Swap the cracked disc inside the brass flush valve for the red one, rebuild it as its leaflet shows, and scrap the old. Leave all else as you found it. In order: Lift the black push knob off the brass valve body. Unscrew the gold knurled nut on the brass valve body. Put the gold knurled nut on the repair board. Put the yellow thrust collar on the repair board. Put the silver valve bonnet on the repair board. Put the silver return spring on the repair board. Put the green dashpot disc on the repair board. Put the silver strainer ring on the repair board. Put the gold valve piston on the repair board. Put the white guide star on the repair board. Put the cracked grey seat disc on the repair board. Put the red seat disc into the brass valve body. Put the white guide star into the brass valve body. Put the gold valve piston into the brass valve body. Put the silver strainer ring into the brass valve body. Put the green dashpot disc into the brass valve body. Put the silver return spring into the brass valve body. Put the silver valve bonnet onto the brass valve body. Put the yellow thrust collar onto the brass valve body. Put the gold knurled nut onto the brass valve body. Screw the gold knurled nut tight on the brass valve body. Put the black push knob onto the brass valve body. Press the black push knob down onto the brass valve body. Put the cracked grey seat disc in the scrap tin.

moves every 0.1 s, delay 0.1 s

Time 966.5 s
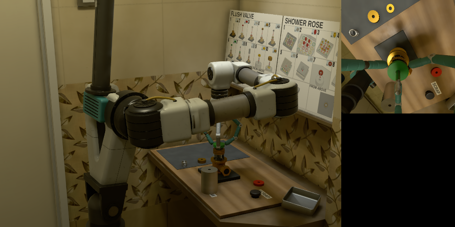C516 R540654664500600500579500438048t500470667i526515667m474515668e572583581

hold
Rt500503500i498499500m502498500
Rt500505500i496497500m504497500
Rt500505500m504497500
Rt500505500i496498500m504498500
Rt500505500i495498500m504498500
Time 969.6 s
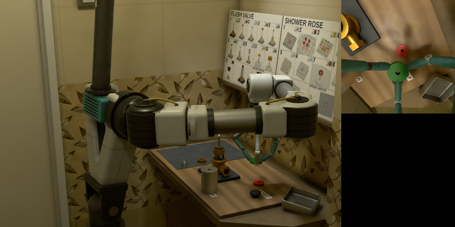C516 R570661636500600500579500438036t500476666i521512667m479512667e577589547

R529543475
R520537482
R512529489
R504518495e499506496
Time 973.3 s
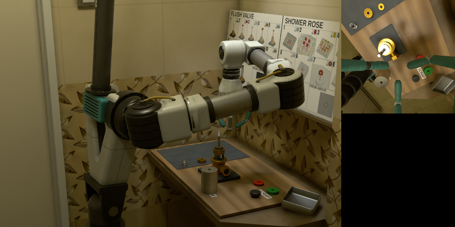C516 R549634656500600500579500438041t500473667i523513668m477513667e573573574

R482535514
R491548506e502522505
R496551502
R498543500
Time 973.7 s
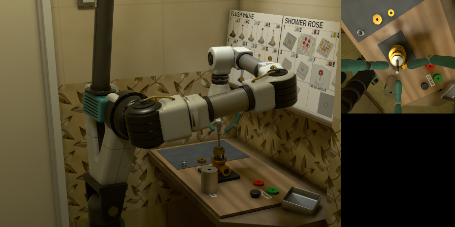C516 R540643664500600500579500438041t500473667i523513668m477513667e572577582

R498533500
R499519500
hold
hold
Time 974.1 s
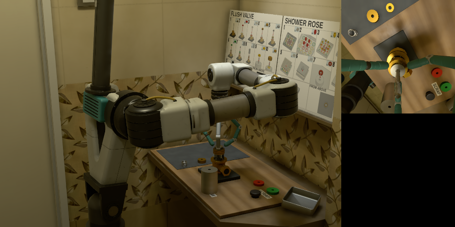C516 R540655664500600500579500438041t500473667i523513668m477513667e572583581

hold
hold
Rt500505500i496497500m504498500
hold
Rt500505500i496498500m504498500
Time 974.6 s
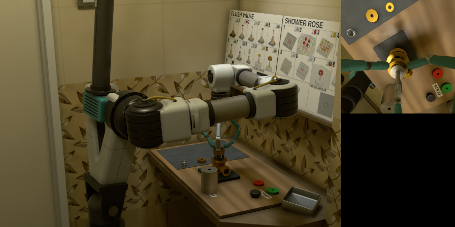C516 R540656664500600500579500438037t500476667i521512668m478512667e572583581

Rt500505500i496498500m504498500
Rt500505500i496498500m504497500
Rt500505500i496498500m504497500
Rt500501500i499500500m501500500
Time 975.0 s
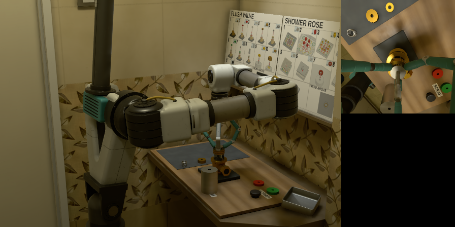C516 R540656664500600500579500438027t500481668i517510668m483510668e572583581

Rt500503498i497498498m503498498
Rt500505496i494496496m506496496
Rt500507496i492495495m508495495
R499495500
R499487500i493496497
R499475500m507496497
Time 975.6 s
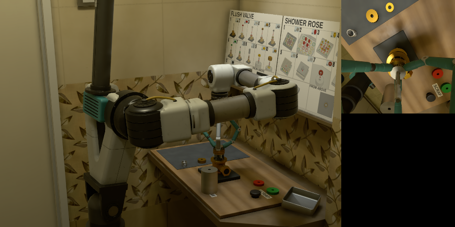C516 R540656664500600500579500438024t500482667i516509667m483510667e572583581

R498463500
R498454500
R498450500
R498452501
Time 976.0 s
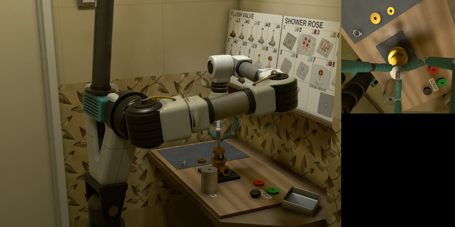C516 R540646664500600500579500438024t500482667i516509667m483509667e572578581

R498459502
R495474507
R490492516
R484512527
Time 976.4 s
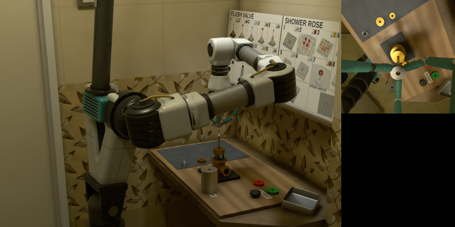C516 R540633664500600500579500438024t500483667i516509667m483510667e570572582

R479528538
R475539544
R473544546
R473547545
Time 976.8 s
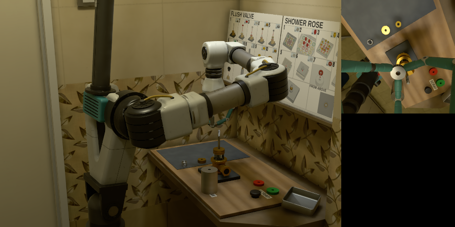C516 R534639676500600500579500438024t500483667i516509667m483510667e566575594

R474549545
R475550544
R476551543
R476551541
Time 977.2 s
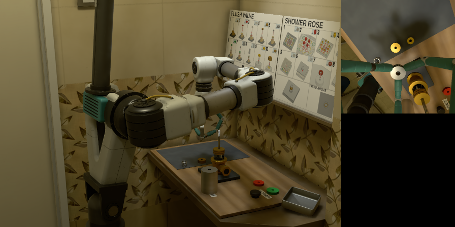C516 R526655691500600499579500438024t500483667i516509667m483510667e559583609

R478552538
R481547531
R487540521t500505498m508496496
R493528512
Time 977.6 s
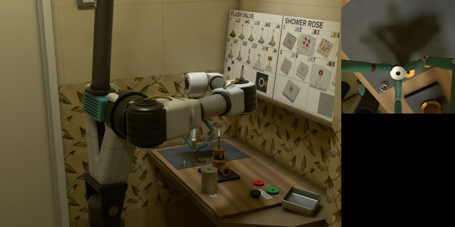C516 R520673704500600499579500438024t500483667i516509667m483510667e550593621

R497519505
R498511502
R498506500
Rt500503499i496498499m504498498
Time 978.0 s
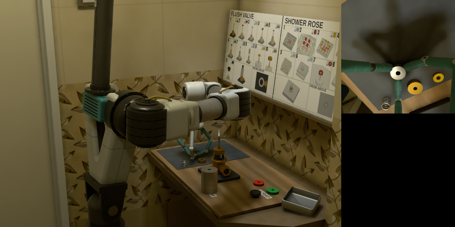C516 R518680707500600500579500438024t500483667i516509667m484510667e547597623

Rt500501500i499500500m501500500
Rt500499500i501500500m499500500
Rt500498500i501501500m499501500
Rt500497500i502501500m498501500
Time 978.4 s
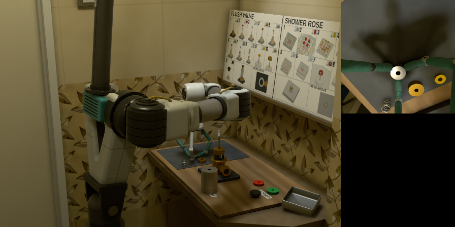C516 R518682707500600500579500438027t500481667i517510667m482511667e547598623

Rt500497500i502501500m498501500
Rt500493500i506503500m494503500
Rm495502500
hold
hold
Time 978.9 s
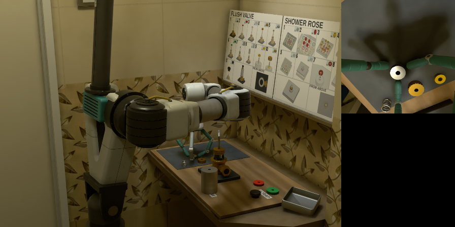C516 R518682707500600500579500438041t500473667i523513668m477513668e547598623

hold
R499500500
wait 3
R499491500t500497501i502502500m498502500
R500482498t500495501i503502500
R503468492t500497500
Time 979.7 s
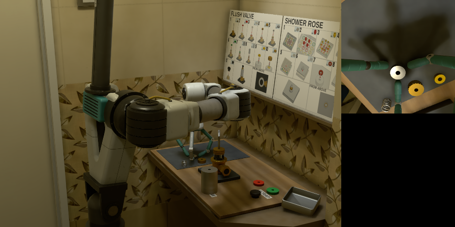C516 R518681707500600500579500438045t500471668i525514668m475514668e547598623

R508459483
R515455470m499500500
R521455460
R525459452
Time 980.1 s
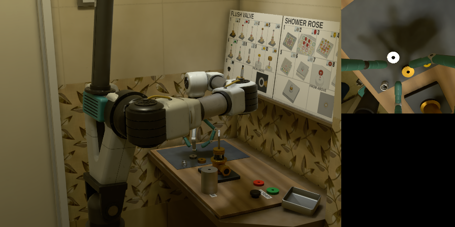C516 R521668701500600501579500438048t500469667i526515668m474515668e551591619

R527464448e535478453
R528468445
R529471444
R528475445
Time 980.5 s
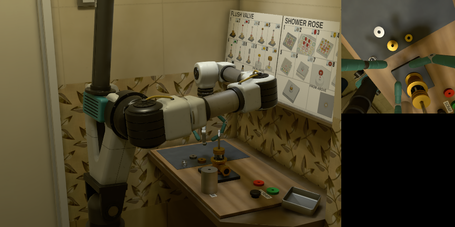C516 R530656684500600501579500438049t500469667i526515668m474515668e563583603

R526479449
R521487459
R515495471
R507509484
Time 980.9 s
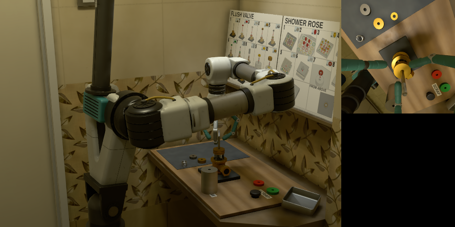C516 R538650668500600501579501438049t500469667i526515668m474515668e571580585

R502520493
R499526498
R499524500
R499516500
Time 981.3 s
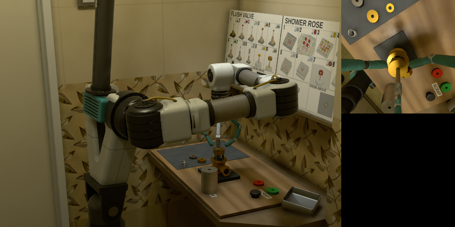C516 R540656664500600500579500438049t500469667i526515668m474515668e572583581

R499508500
hold
hold
hold
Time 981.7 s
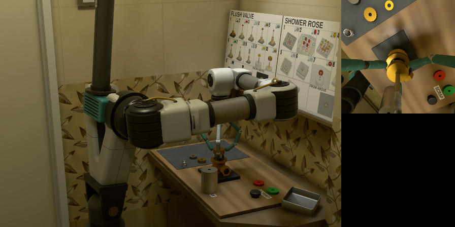C516 R540659664500600500579500438049t500469667i526515668m474515668e573585581

Rt500503500i498498500m503499500
Rt500505500i496497500m504498500
Rt500505500m504497500
Rt500505500i495498500m504497500
Rt500505500i495498500m504497500
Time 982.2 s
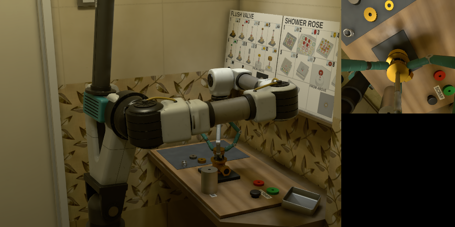C516 R540659664500600500579500438039t500474668i523513668m477513668e573585581

Rt500499500i500500499m501500500
Rt500502498i497498498m503498498
Rt500505496i494496496m506497496
R499498500t500507497i493496497m507496496
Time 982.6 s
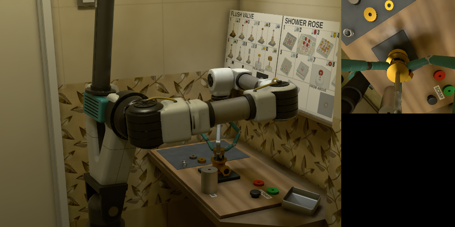C516 R540659664500600500579500438037t500475667i522513667m479512668e573585581

R499491500t500505499i495497498m505497498
R499482500t500504499
R499470500
R498459500i494496497m506497497
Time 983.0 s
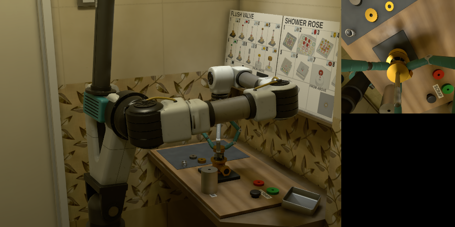C516 R540657664500600500579500438036t500476667i521512667m479512667e573584581

R498453500t500505497m506496497
R498450501t500506497i493496497m507496497
R498451501e495473500
R498453502t500506497m507496496
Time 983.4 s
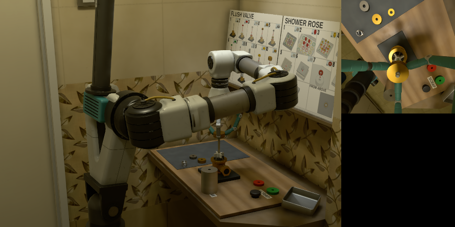C516 R540642664500600500579500438036t500476667i521512667m479512667e572577581

R497462508
R496475517m507495496
R495495532
R493512544
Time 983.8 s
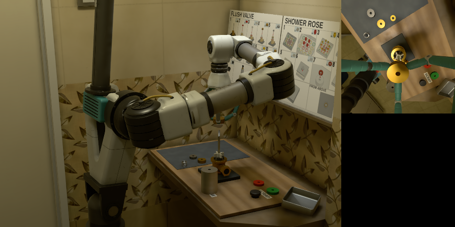C516 R540631666500600500579500438036t500476667i521512667m479512667e569570583

R492527551
R492536553
R492541552
R492544550
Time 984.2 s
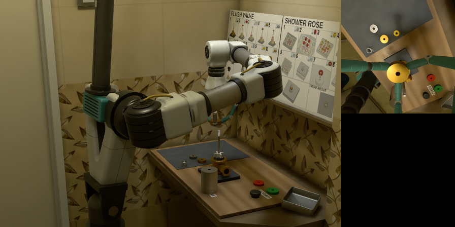C516 R538638682500600500579500438036t500476667i521512667m479512667e564573597

R492546549
R492548546
R493550544
R493551541
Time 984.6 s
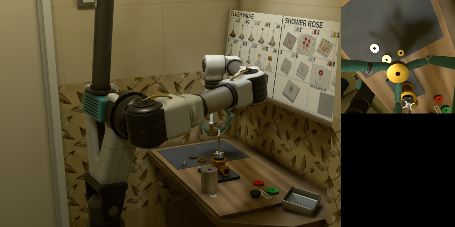C516 R536655700500600499579500438036t500476667i521512667m479512667e557582612

R494551537
R494550531
R496542520
R497532511
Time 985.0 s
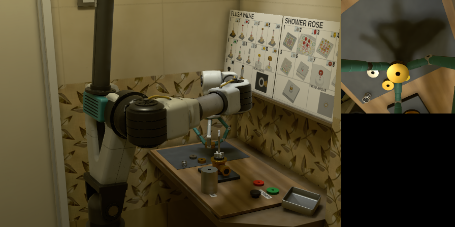C516 R535673712500600499579500438036t500476667i521512667m479512667e547592623

R499520504
R499512501
R499506500t500505498i492495496
R499504499t500504498i494496497m506496497
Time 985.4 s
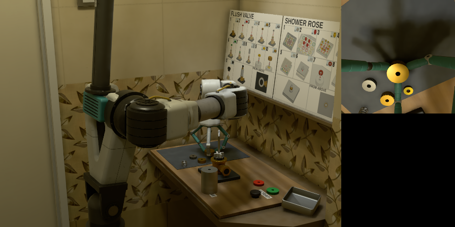C516 R535680714500600500579500438036t500476667i521512667m479512667e544597625

Rt500501499i498499499m502499499
R499500499t500499500i501500500m500501500
Rt500499500i501501500m499501500
Rt500499500i502501500m498501500
Rt500498500i502501500m498501500
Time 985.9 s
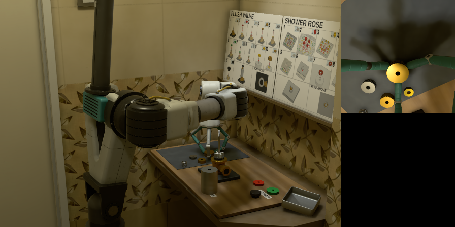C516 R535681714500600500579500438039t500474667i523513667m478513667e545598625

Rt500496501i503502500m496502500
Rt500497500
Rt500498500
Rt500499500
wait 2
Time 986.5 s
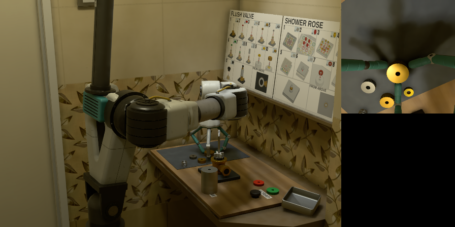C516 R535681714500600500579500438047t500470667i526515667m474515667e545598625

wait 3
R499498499
hold
hold
R499499500
hold
hold
R499492500
R499482499
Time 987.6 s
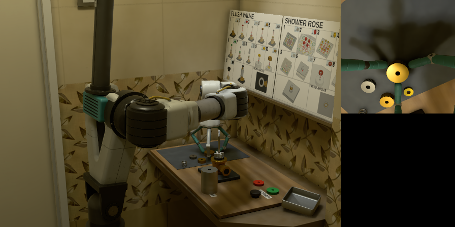C516 R535681714500600500579500438047t500470667i526515667m474515667e545598625

R500467495
R500455489
R502446480
R503443472
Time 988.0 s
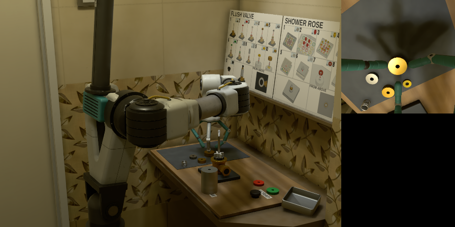C516 R535675713500600500579500438047t500470667i526515667m474515667e547593624

R503442465
R504443461
R504445458
R505448455
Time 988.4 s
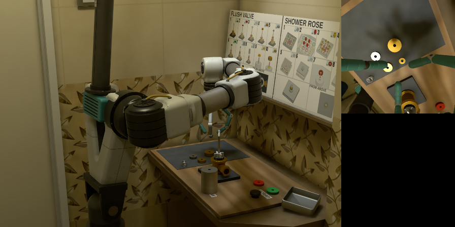C516 R536654703500600501579500438047t500470667i526515667m474515667e555582614

R505452452
R505457449
R506466446
R506479444
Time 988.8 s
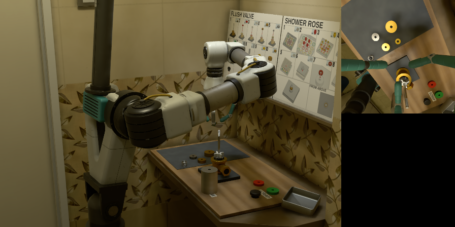C516 R538639689500600501579500438047t500470667i526515667m474515667e562574601

R505501449
R504523456
R502543469e515521473
R501555480
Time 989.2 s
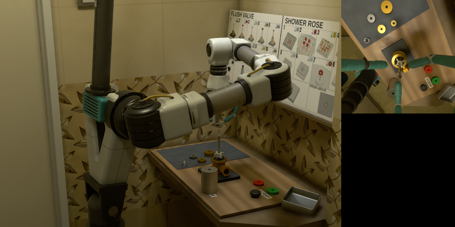C516 R540635669500600501579500438047t500470667i526515667m474515667e569573586

R499559490
R499557496
R498546499
R499533500
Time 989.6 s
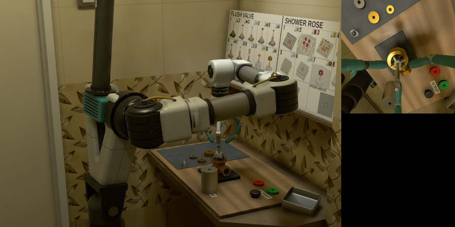C516 R540654664500600500579500438047t500470667i526515667m474515667e572582581

R499519500
hold
hold
hold
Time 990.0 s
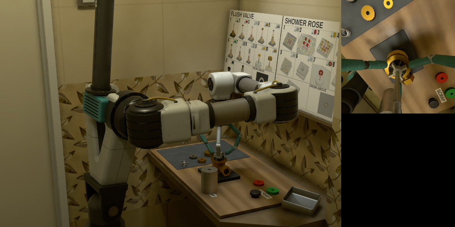C516 R540663664500600500579500438047t500470667i526515667m474515667e573587581

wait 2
R498499500t500503500i498499500m502499500
Rt500505500i496498500m504498500
Rm504498500
Rt500505500i496497500m504498500
Rt500505500i496497500m504498500
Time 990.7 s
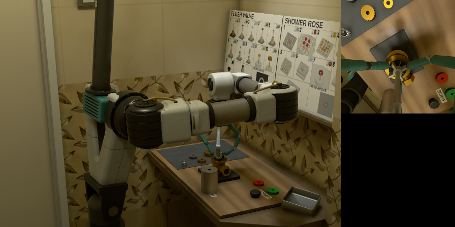C516 R540663664500600500579500438040t500475667i523513667m477513667e573587581

Rt500505500i496497500m504498500
Rt500505500i500501500m504497500
Rt500505500m504497500
Rt500505500m504497500
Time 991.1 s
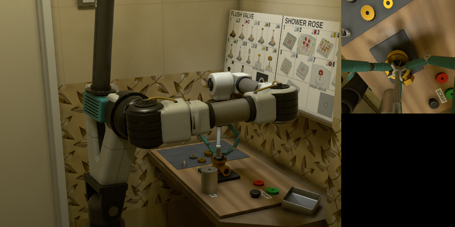C516 R540663664500600500579500438030t500481667i520512668m482511667e573587581

Rt500505500m504498500
Rt500501500i500499500m504498500
Rt500499500m504498500
Rm504498500
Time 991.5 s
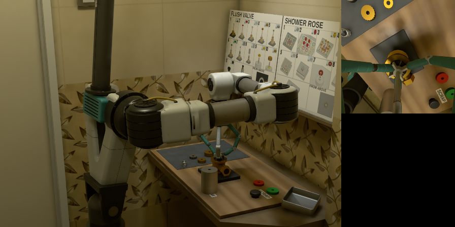C516 R540663664500600500579500438024t500486668i522513668m486508667e573587581

Rm505498500
Rt500502499i497499499m502500499
Rt500505498i494497497m504498497
R499498501t500504498m503499497
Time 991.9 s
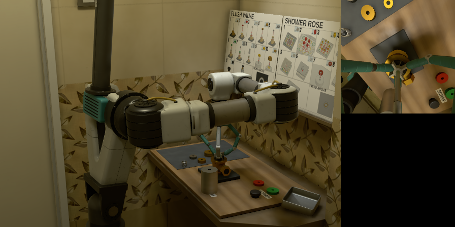C516 R540663664500600500579500438023t500484668i522512668m489506668e573587581

R499491500i495497498
R499481500
R499468500m504499498
R499457500
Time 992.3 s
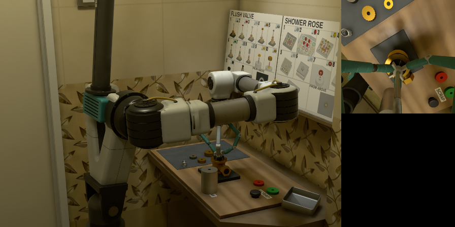C516 R540661664500600500579500438022t500486667i521512667m489506667e573586581

R499451501
R499448500
R499448500
R498449501t500504498i494497498m505499498
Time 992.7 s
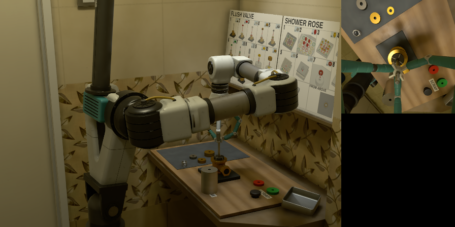C516 R540646664500600500579500438022t500486667i521512667m489505667e572578581

R496458502
R493470505i494497497e494483506
R484490512
R476508520
